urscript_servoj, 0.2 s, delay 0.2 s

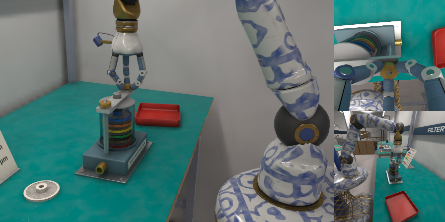R joints 12 23 -30 84 12 76 98, 455 -264 200, -1 0 -100, -78 -63 1, 24, tips 0 -20 146, 16 11 146, -18 8 146. Torso joints 421. Base. Camera 393 640 475, -6 -93 -36, -100 4 5
servoj([0.2015, 0.4092, -0.5306, 1.4717, 0.2046, 1.3250, 1.7152])
rq_move(213)
set_thumb([0.000, -0.020, 0.146])
set_index([0.016, 0.011, 0.146])
set_middle([-0.018, 0.008, 0.146])
set_torso([0.421])
set_base([0.000, 0.000, 0.0000])

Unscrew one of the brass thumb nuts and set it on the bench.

servoj([0.3291, 0.3802, -0.3518, 1.4766, 0.1338, 1.3153, 0.7816])
rq_move(240)
set_thumb([0.000, -0.006, 0.139])
set_index([-0.001, -0.001, 0.135])
set_middle([0.002, -0.001, 0.135])
set_base([0.000, 0.000, 0.0002])
